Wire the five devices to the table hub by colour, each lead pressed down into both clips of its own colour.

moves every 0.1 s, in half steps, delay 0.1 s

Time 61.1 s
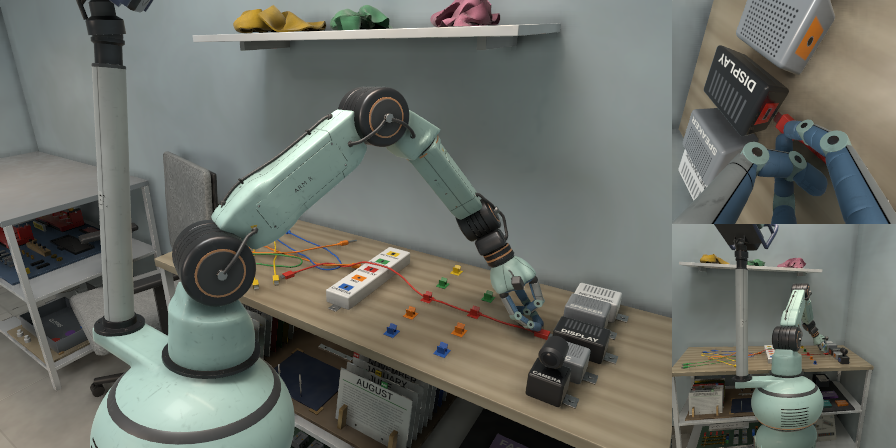C522 R603648472547580464435560548014t500528602i508504647m493504647e515538472

R476478517498500494500
R464478525496500495500t500500501
R461484529496500495500t500500501
R465488527
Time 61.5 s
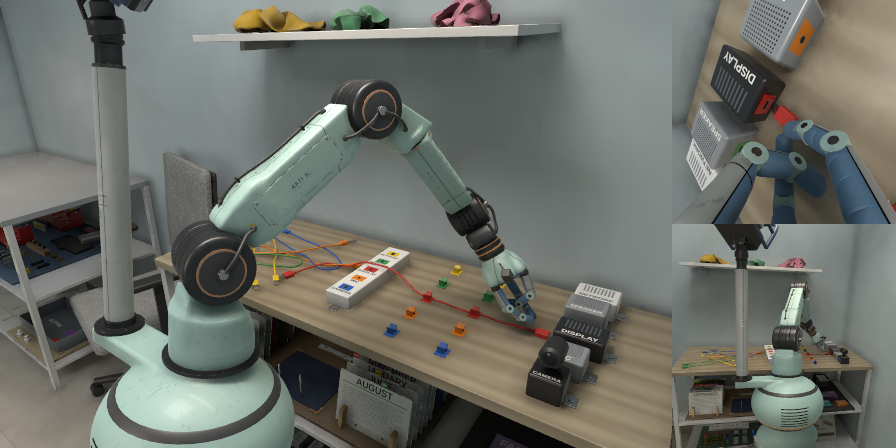C522 R598645475550578463437562547014t500528602i508504647m493504647e512534474

R469492521499500498500
R483496512
hold
hold
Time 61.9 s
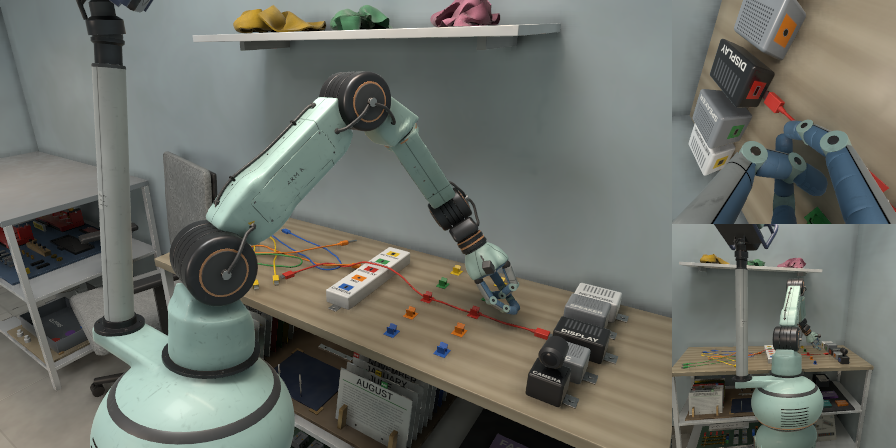C522 R592643480552577462439564546014t500528602i508504647m493504647e508531476

hold
Rt500500499i510506499m489506499
hold
Ri510506500m489506500
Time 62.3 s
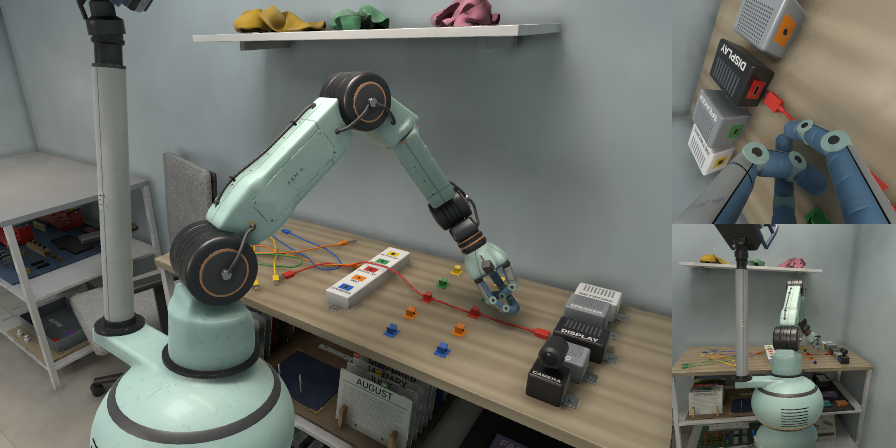C522 R592643480552577462439564546017t500528602i509505647m491505647e508532476

Rt500500501
hold
hold
Ri501501500
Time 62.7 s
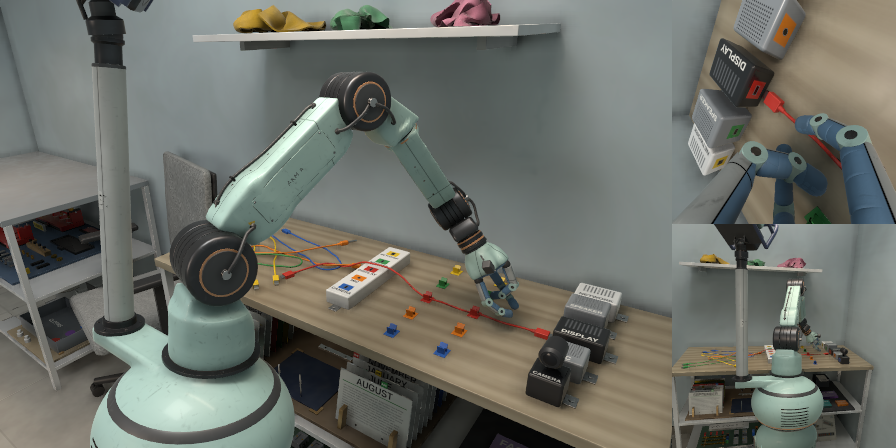C522 R592643480552577462439564546033t500528602i519511647m480511647e508532476

hold
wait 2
R519506487
R537512472
R546514467
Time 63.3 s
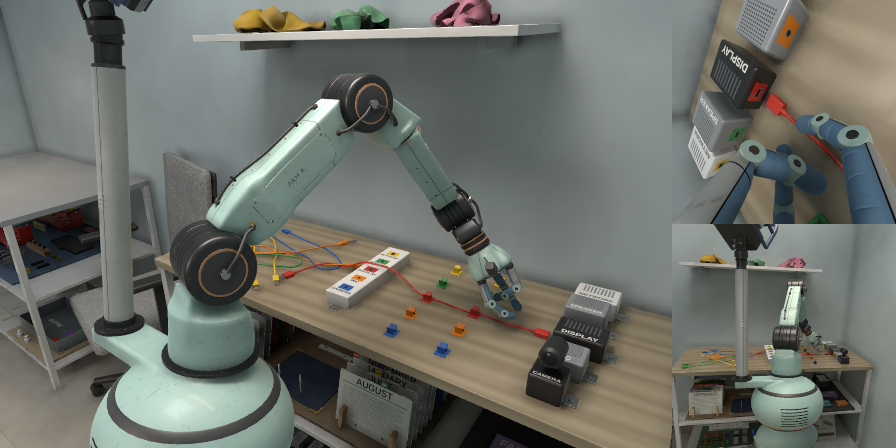C522 R595644478551577462439564546033t500528602i520511647m480511647e509532476

R542516468
R532518476499500498500
R523522486
R516524490
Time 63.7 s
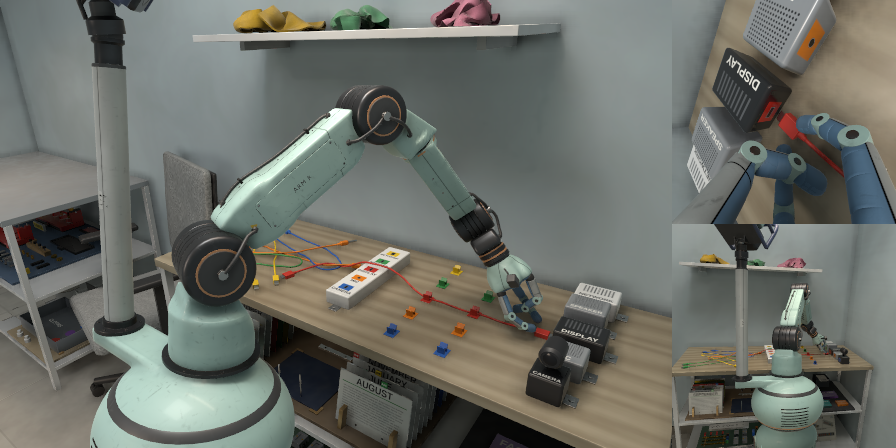C522 R603647472552577462439564546033t500528603i520511647m480511647e514537473

R510526492
R503516497
R500506500
Rm500501500
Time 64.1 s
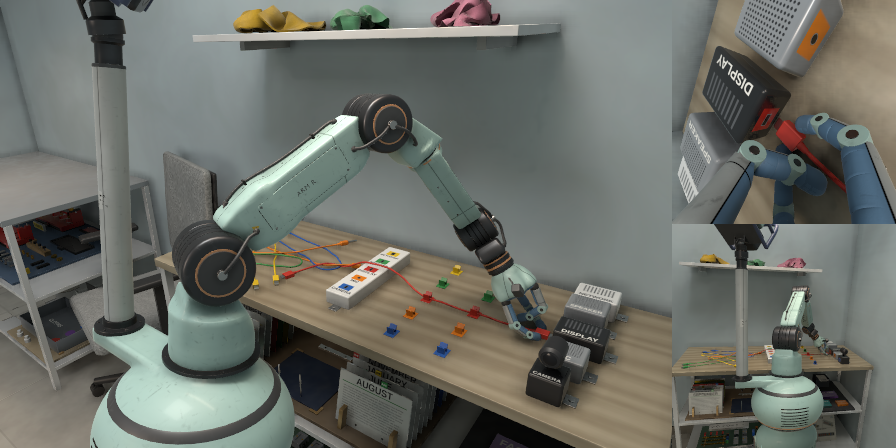C522 R605651471552576461439565546033t500528603i520510646m480510646e517541473

Ri500503501m500502501
Ri491497501m509497501
Ri486494499m514494499
Ri489495499m512495498
Ri491499498m510499497
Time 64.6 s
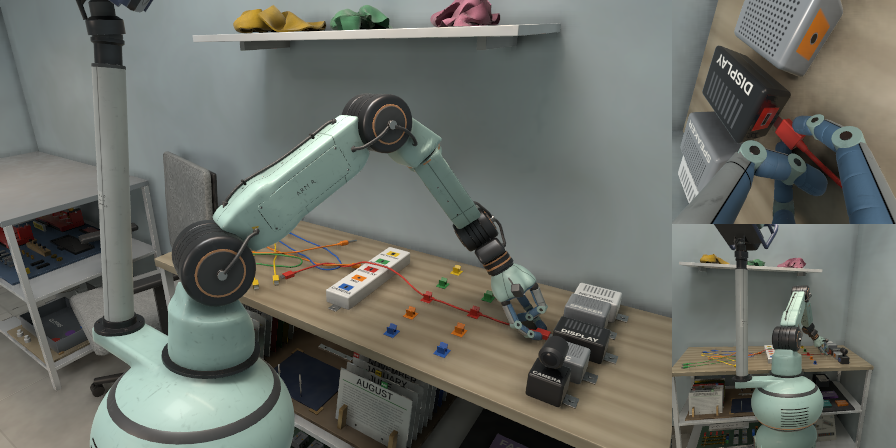C522 R605651471552576462439565546027t500528602i516508648m484508648e517541473

hold
hold
hold
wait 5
R502486499
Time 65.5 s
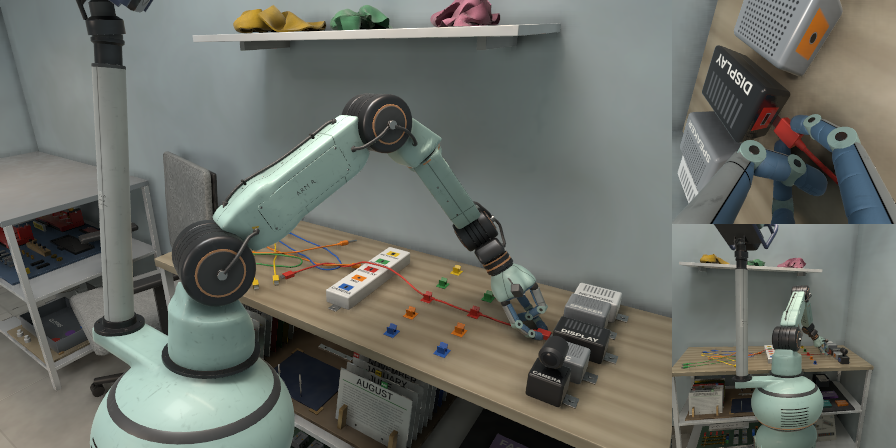C522 R604651471552576462439565546027t500528603i516507649m484507649e517541473

R502472499
R500466500
R500468500
R500480500
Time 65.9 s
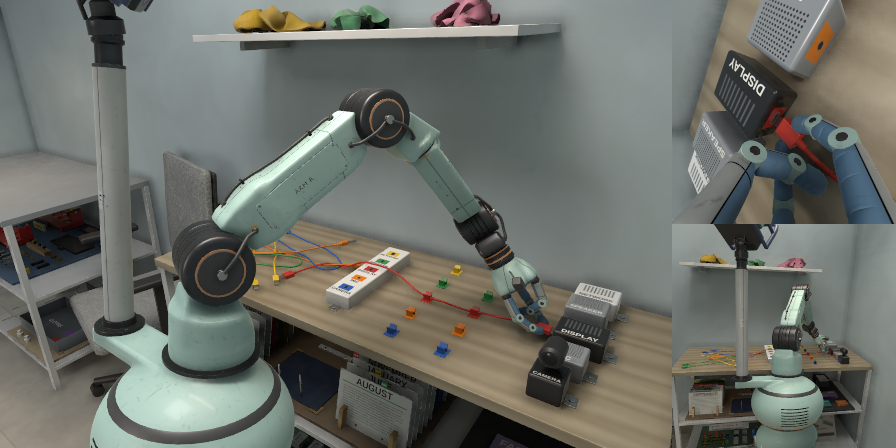C522 R605647471552576462439565546027t500528602i517508649m484508649e515538472

hold
hold
hold
Ri492497498m507497498
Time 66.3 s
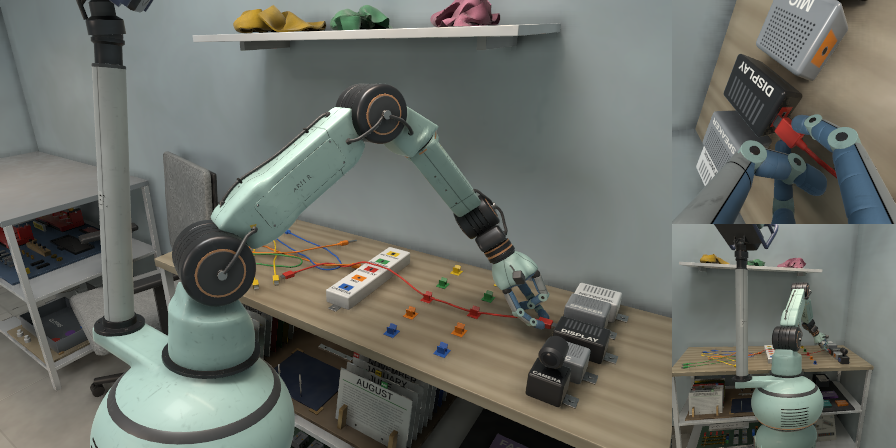C522 R605644471552576462439565546027t500528603i517508649m484508649e514536472

Ri482491490m519490489
hold
Ri482493490m518493490
Ri483496492m517497492
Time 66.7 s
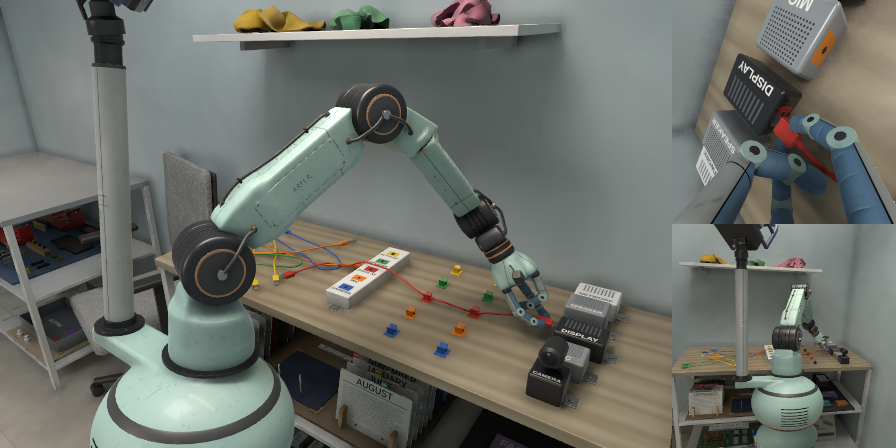C522 R604644471552576462439564546025t500528602i516505648m485504647e514536472

Ri483497492
hold
hold
hold
R488498508496500499500
